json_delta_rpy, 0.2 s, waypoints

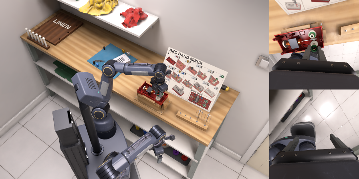R 296 -242 67, 0 0 -100, -1 -100 0, 110. L 436 100 140, 0 0 -100, 37 -93 0, 23. Base. Camera 17 -838 1484, 17 60 -79, 95 -30 -2

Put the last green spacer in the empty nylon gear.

{"right": {"position": {"x": 0.0, "y": -0.1, "z": 0.0}, "rotation": {"roll": -0.3, "pitch": 0.0, "yaw": 0.5}}, "left": {"position": {"x": 0.6, "y": 0.2, "z": -7.6}, "grip": 0.18}, "base": {"forward": 0.6, "left": -0.3, "turn_left": 0.0}}
